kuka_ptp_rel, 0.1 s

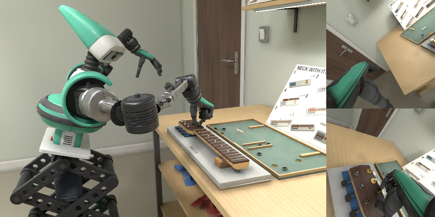R joints 109 70 -85 124 81 -60 21, 519 -170 55, 0 -1 -100, 82 58 0, 5, tips 17 32 107, 18 59 109, 7 45 64, -10 42 57, -22 42 52. L joints 111 75 -46 136 92 -104 58, 403 230 224, 0 0 -100, -100 0 0, 96, tips 15 12 123, 21 -106 124, 4 -106 125, -13 -107 122, -28 -104 102. Torso joints 115. Base. Camera 88 -1277 432, 24 94 -25, 97 -26 -5

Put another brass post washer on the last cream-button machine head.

R: PTP_REL {A1 -0.26, A2 0.26, A3 -0.12, A4 0.24, A5 -0.26, A6 0.27, A7 0.01}
R: GRIP(0.0)
R: SET_thumb({thumb_x 0.8, thumb_y -1.0, thumb_z 0.2})
R: SET_index({index_x -0.1, index_y 1.0, index_z -0.4})
